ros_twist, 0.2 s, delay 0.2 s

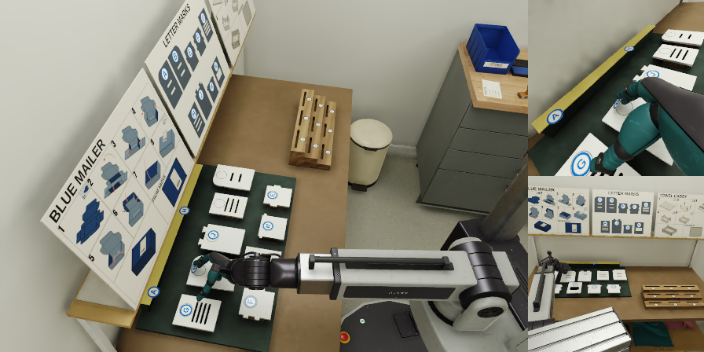R 726 -196 82, 69 12 -72, -1 -98 -17, 93, tips 15 -10 122, 24 104 119, 6 105 123, -8 32 78, -18 32 70. Base. Camera 676 371 1139, -14 -65 -75, -98 19 3

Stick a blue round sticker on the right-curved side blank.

twist: {linear: {x: -0.012, y: 0.004, z: -0.028}, angular: {x: 0.04, y: 1.06, z: -0.04}}
gripper: {position: 0.093}
thumb: {thumb_x: 0.000, thumb_y: 0.000, thumb_z: 0.000}
index: {index_x: 0.000, index_y: 0.000, index_z: 0.000}
middle: {middle_x: 0.000, middle_y: 0.000, middle_z: 0.000}
ring: {ring_x: 0.000, ring_y: 0.000, ring_z: 0.000}
little: {little_x: 0.000, little_y: 0.000, little_z: 0.000}
cmd_vel: {linear: {x: 0.000, y: 0.000}, angular: {z: 0.00}}
